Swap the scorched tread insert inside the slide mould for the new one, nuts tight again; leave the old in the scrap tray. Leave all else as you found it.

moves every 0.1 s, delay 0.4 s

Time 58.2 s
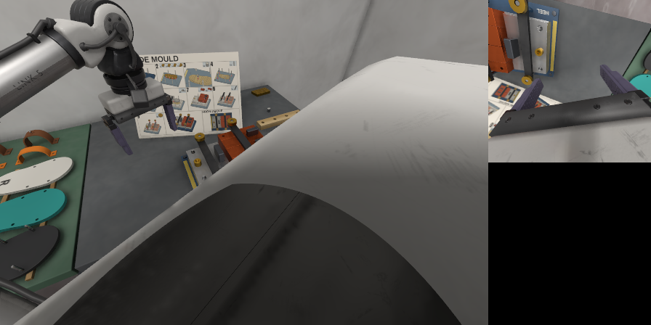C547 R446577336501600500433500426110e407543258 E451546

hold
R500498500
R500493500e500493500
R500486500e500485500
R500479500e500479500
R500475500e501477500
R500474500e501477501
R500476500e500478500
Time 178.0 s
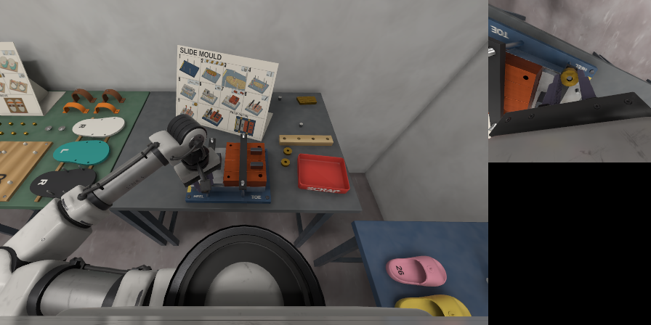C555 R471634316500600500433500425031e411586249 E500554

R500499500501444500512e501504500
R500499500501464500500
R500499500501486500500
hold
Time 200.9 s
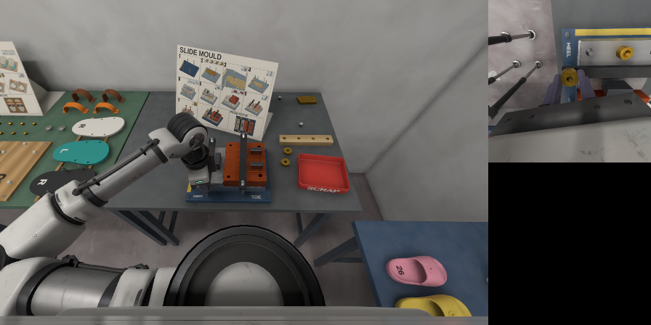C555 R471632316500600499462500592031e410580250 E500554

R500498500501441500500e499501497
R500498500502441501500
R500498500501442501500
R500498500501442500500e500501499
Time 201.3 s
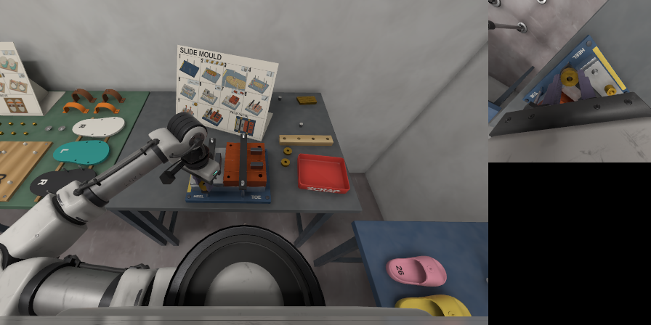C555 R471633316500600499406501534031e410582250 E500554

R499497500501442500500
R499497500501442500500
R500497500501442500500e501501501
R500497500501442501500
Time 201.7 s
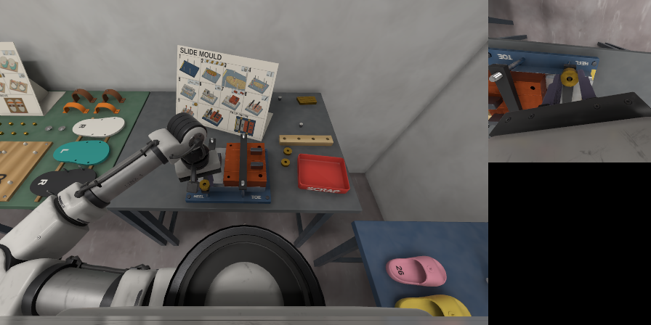C555 R471633316500600500412500453031e410583249 E500554

R500497500501442500500
R500497500501446500500e500500500
R500499500500465500500
R500500500500486500500
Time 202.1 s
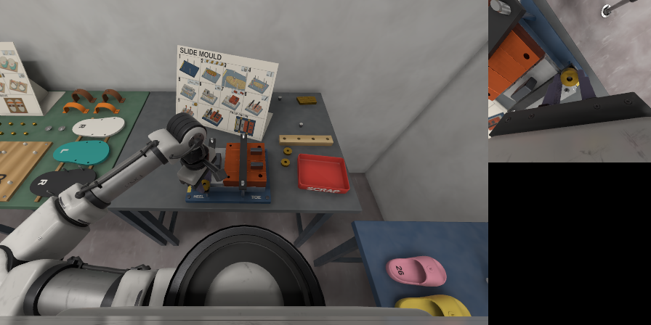C555 R471633316500600500476500403031e410584250 E500554

hold
hold
R500491500
R500483500500502500500e498480500
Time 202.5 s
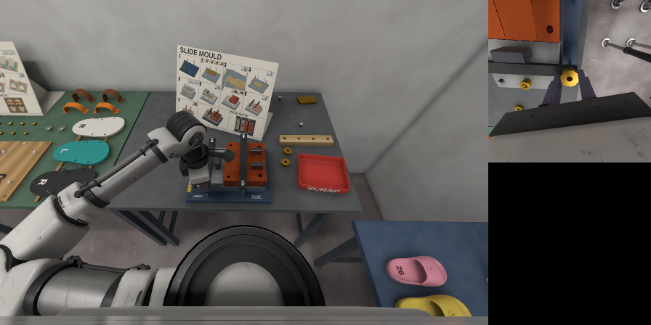C555 R471632316500600500527500404031e410584250 E500554

R497481504500507500500e498471501
R494484510500515500500e500476505
R488493521499529500500e501491511
R483502529499542500500e501502514
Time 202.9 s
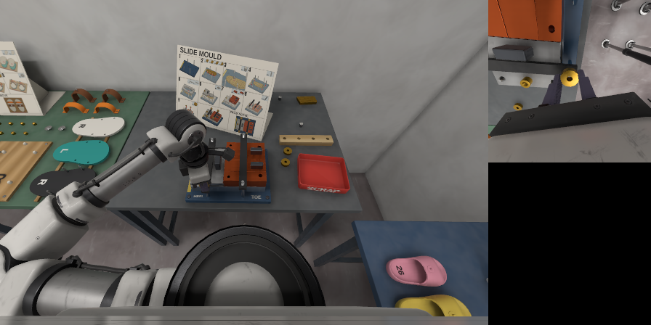C555 R471628316500600500527500404031e410581250 E500554

R479508535500550500500
R478508538500555500500e503507519
R477508539500557501500e504502522
R477509540500558501500e504499522
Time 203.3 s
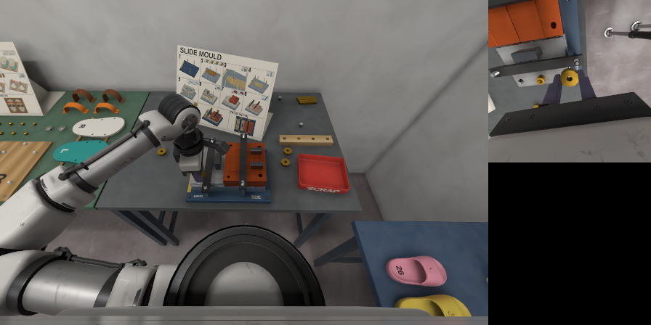C555 R466625324500600499488499401031e410575254 E500554

R477509540500558501500e505503522
R476507540500558500500e506500523
R477509539500558500500e507501524
R477511539500557501500e508501525
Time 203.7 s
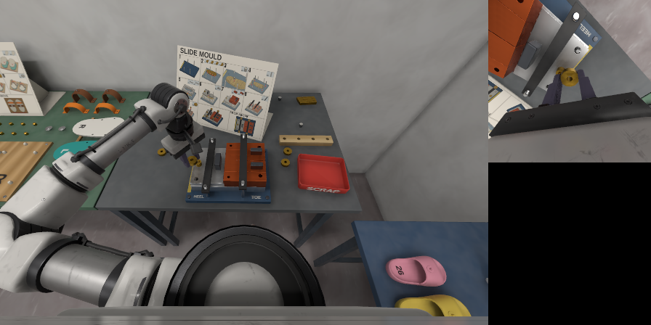C555 R457628340500600499421500439031e412576262 E500554

R479517536501552501500e508503522
R482526530501544501500
R488534520501530500500
R493539511500517500500e506526508
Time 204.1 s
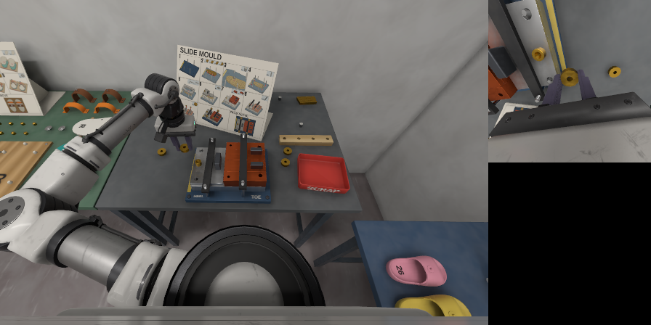C555 R448633357500600499402501517031e415578273 E500554

R497534505500508500500
R499526501
R500516500
R500511499501500501514
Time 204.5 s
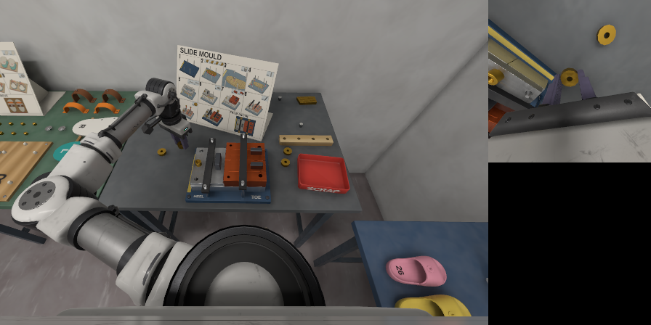C555 R443644366501600500419501558031e417582278 E500554

R500506500
R500502500500500500500
R500500500
hold
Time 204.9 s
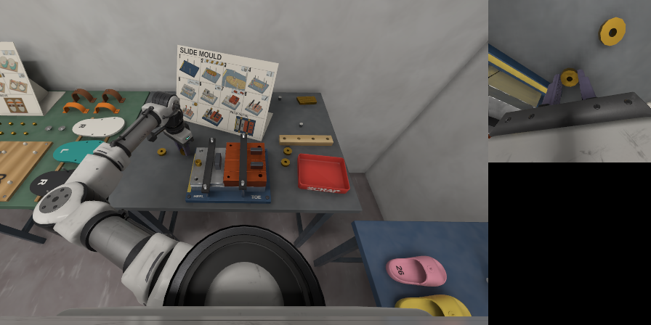C555 R442654367500600500421500562031e419590279 E500554

hold
hold
hold
R500489500
R501475500500501500492
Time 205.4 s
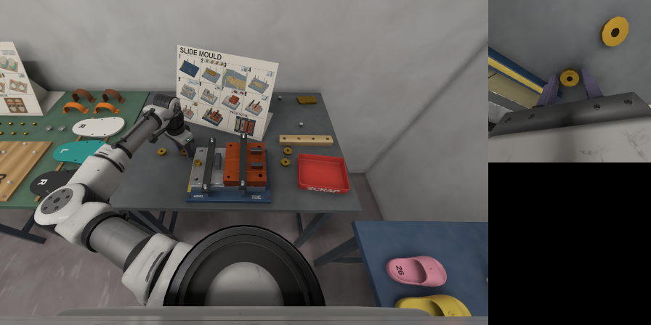C555 R442655366500600500421500562045e419590279 E500554

R505459498500506500500e497478501
R513451495500514500500e497473501
R525455489500529500500e497475499
R536466484499544500500e498484498
R544476481499554500500e500489501
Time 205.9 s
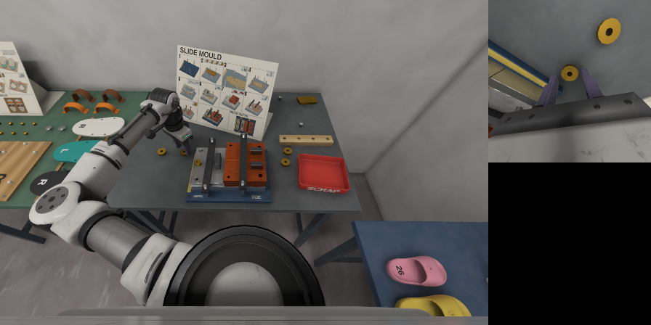C555 R443645366500600500423500564042e418586279 E500554

R548482480499558500500e502490505
R550484479499559500500e502491506
R550484479499560500500e503493508
R549484479499560500500e505495512
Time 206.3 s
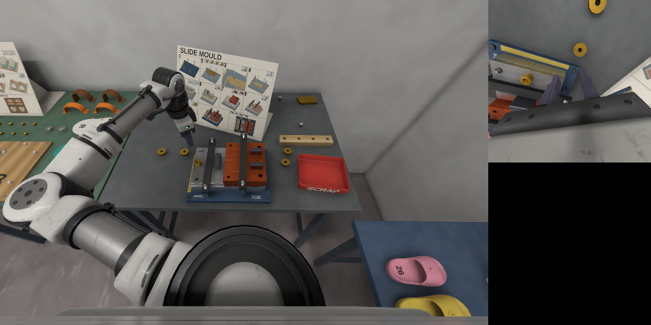C555 R456631360500600500470500595037e417578278 E500554

R549484479499559500500
R548485479499557500500e510494518
R545485481499555500500
R538488484499547500500
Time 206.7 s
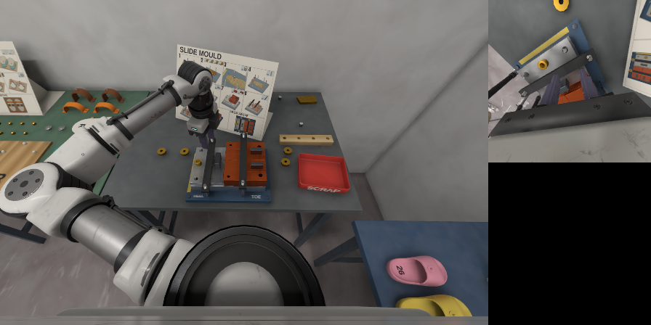C555 R477623351499600501553500585037e419574282 E500554

R530492487499537499500
R521498491499525499500e505499509
R513505494500516500500
R506509498500508500500
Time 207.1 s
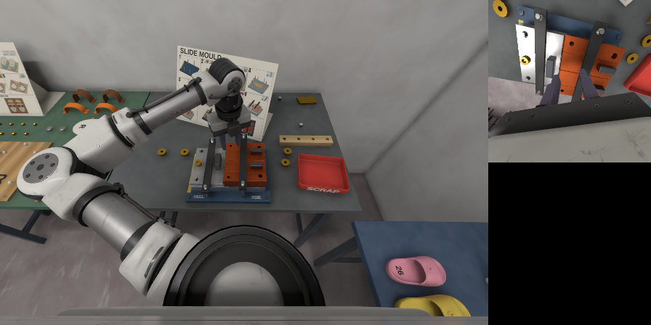C555 R495617343499600500597501524037e423573289 E500554

R502511499
R500508500
R500505500
hold
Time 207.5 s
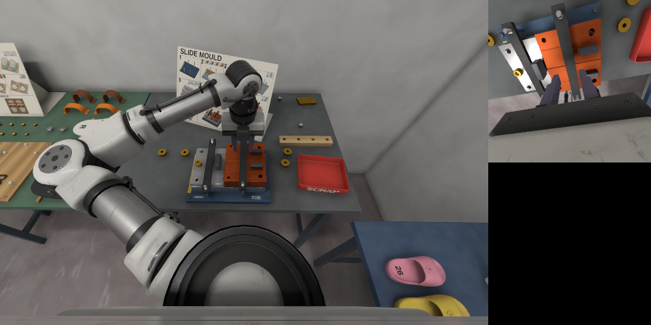C555 R501619340499600500600501497037e425574293 E500554

hold
hold
R500508500
R500516500
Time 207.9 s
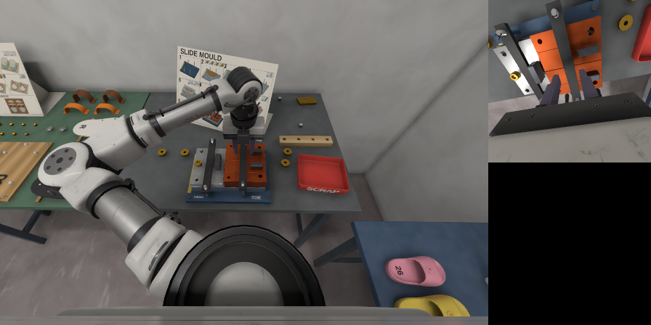C555 R501621340500600500600500497037e425575292 E500554

R500522500
R500522500
R500518500
R500512500
R499506500
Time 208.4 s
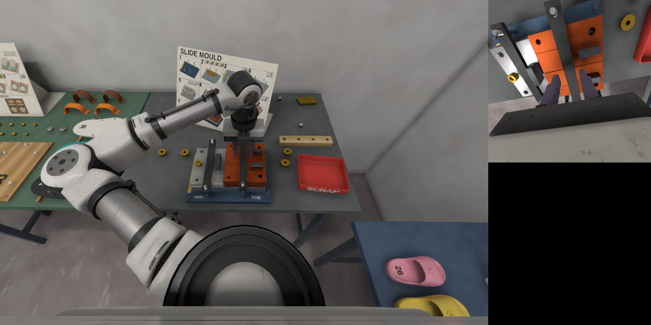C555 R501626340500600500600500497037e425579292 E500554

hold
R500500500
R500500500500500500463
hold
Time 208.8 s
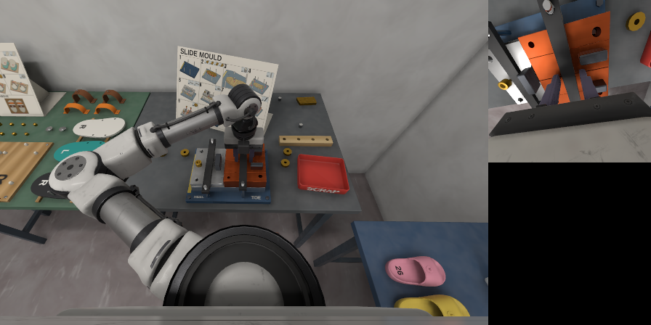C555 R501632340500600500600500497037e425582291 E500554

R500500500
hold
hold
hold
hold
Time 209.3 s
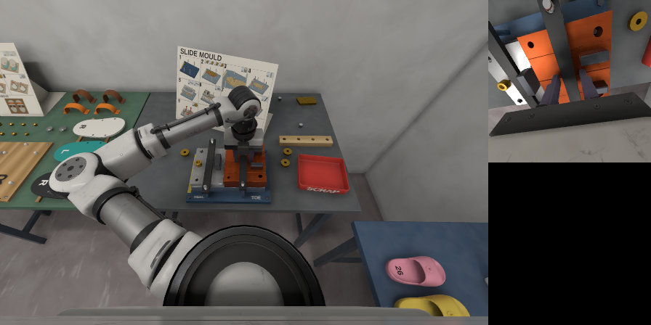C555 R501633340500600500600500497037e425582291 E500554

hold
R500492500
R500483500e499488501
R500471500e501482503
R498463500500498500500e500481502
R490465501500494500500
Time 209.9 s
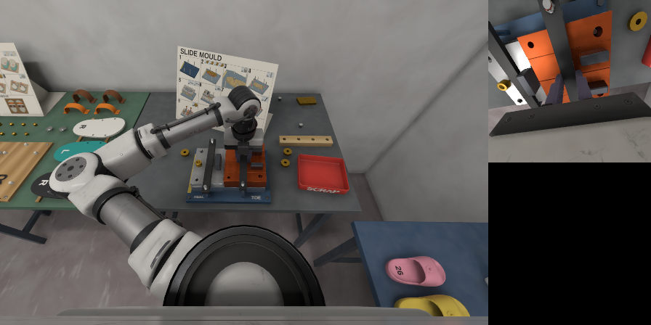C555 R501632340500600500600500497024e425582291 E500554

R480476500500489500500e490478484
R466491500500482500500e484476471
R454504500500476500500e481487463
R446512500500472500500e481502460
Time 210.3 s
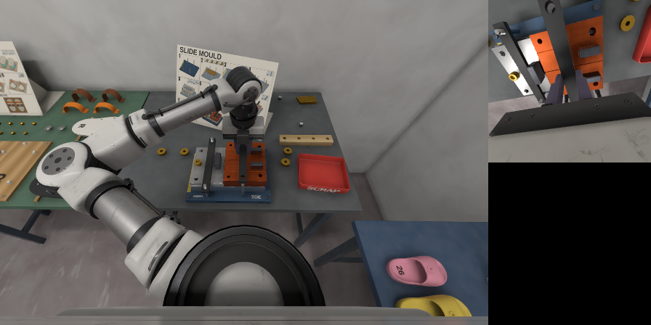C555 R500618340500600500600500501024e424574291 E500554

R444513501500470500500e483507461
R443514500500469500500e487507464
R443513500500470501500e489505466
R444513500500470501500e491507469
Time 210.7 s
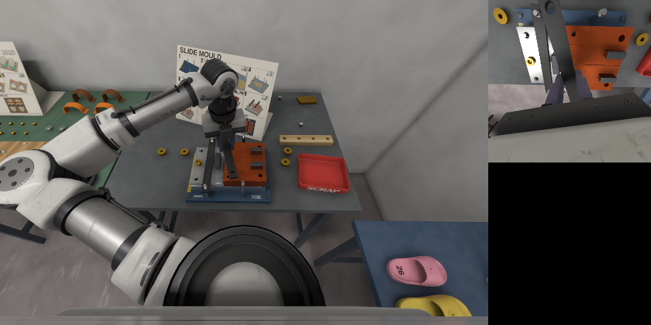C555 R485618340500600500596500527024e419568282 E500554

R444513501501470500500e493508471
R444514500501470500500e495507475
R443514500500470501500e496506479
R444514500500470501500e497504484
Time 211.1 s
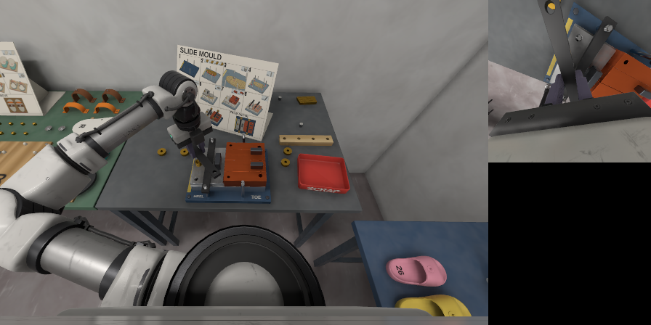C555 R459625341500600499572500570024e412572263 E500554

R445516501500470500500
R452524501500474500500
R461533500500479500500
R476538500501487501500
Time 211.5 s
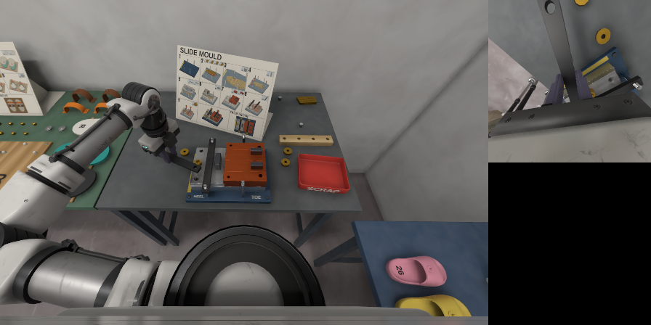C555 R435631341500600500535500594024e410575254 E500554

R488536500501494501500
R497527500
R500519500500500500500
R501512500
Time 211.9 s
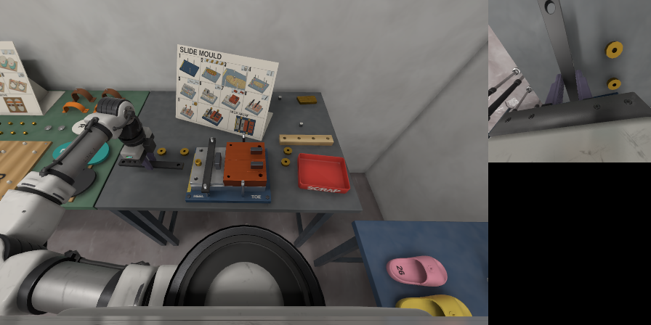C555 R419644342500600500504500600024e410582251 E500554

R501510500500500500513
R500505500
hold
hold
